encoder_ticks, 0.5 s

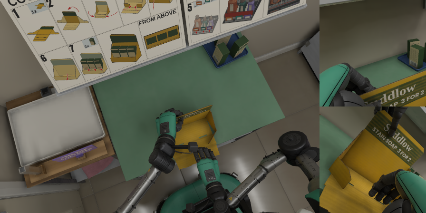R joints 50 22 -103 123 -23 -114 102, 335 -2 34, 43 -9 -90, 88 -16 44, 50, tips 15 14 124, 21 79 125, 4 79 125, -12 80 121, -27 82 109. L joints 50 47 -58 121 34 -49 71, 494 8 163, 12 -54 -83, -97 13 -22, 0, tips 16 -42 123, 21 -53 126, 4 -51 124, -11 -49 121, -28 -50 109. Torso joints 271. Base. Camera 327 168 1134, 24 -11 -97, -42 -91 0
2615,2296,872,3444,1792,752,3206,50,15,14,124,21,79,125,4,79,125,-12,80,121,-27,82,109,2621,2580,1383,3420,2430,1487,2853,0,16,-42,123,21,-53,126,4,-51,124,-11,-49,121,-28,-50,109,271,0,0,2048

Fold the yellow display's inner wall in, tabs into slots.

2628,2354,911,3423,1887,919,3183,50,15,14,124,21,79,125,4,79,125,-12,80,121,-28,83,109,2617,2577,1377,3413,2427,1486,2851,0,15,-74,106,18,-25,110,5,-46,122,-11,-41,117,-28,-50,109,270,0,0,2048
